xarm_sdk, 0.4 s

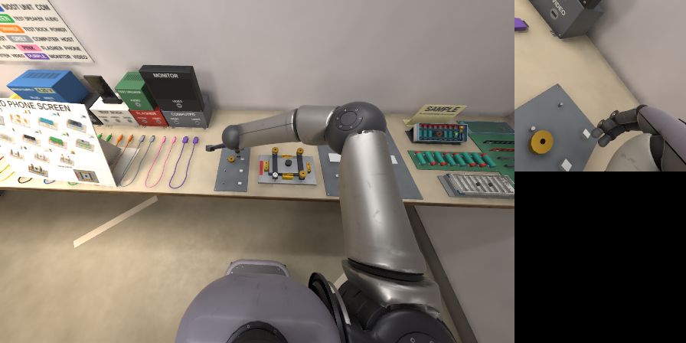R 547 89 66, -1 -1 -100, 100 -2 -1, 41, tips 12 12 104, 20 66 105, 6 66 105, -9 34 56. Base. Head 2 58. Camera 120 2 597, 53 2 -85, 4 -100 0
arm.set_servo_cartesian([546.6, 89.4, 65.9, -179.7, 0.5, 89.1])
arm.set_gripper_position(433)
arm.move_thumb(12.5, 12.4, 104.4)
arm.move_index(19.9, 66.1, 105.1)
arm.move_middle(5.5, 66.0, 105.2)
arm.move_ring(-8.5, 33.9, 55.5)
base.move(0.0, 0.0, 0.0)
head.move(2.4, 57.9)

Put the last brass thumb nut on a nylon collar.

arm.set_servo_cartesian([543.5, 130.5, 42.9, -180.0, 0.3, 90.0])
arm.set_gripper_position(436)
arm.move_thumb(12.5, 12.2, 104.4)
arm.move_index(19.9, 66.3, 105.1)
arm.move_middle(5.5, 66.1, 105.2)
arm.move_ring(-8.6, 33.9, 54.9)
